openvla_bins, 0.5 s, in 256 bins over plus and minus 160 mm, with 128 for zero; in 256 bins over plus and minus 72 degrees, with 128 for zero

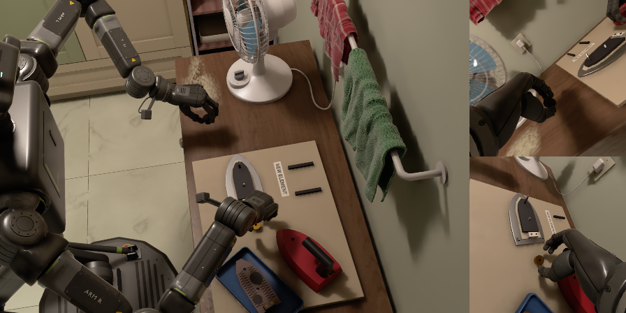R 54 162 1458, 7 57 82, 50 -73 47, 37, tips 15 21 125, 24 73 125, 6 73 125, -10 40 66, -21 39 59. L -82 -110 1643, 43 53 73, -90 22 37, 20, tips 15 -29 124, 23 -62 126, 6 -65 126, -10 -41 64, -21 -39 58. Camera 1343, -6 -58 -82

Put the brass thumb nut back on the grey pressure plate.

128 134 137 128 128 128 100 128 128 128 128 128 128 128 128 128 128 128 128 128 128 128 128 128 128 128 128 128 44 128 128 128 128 128 128 128 128 128 128 128 128 128 128 128
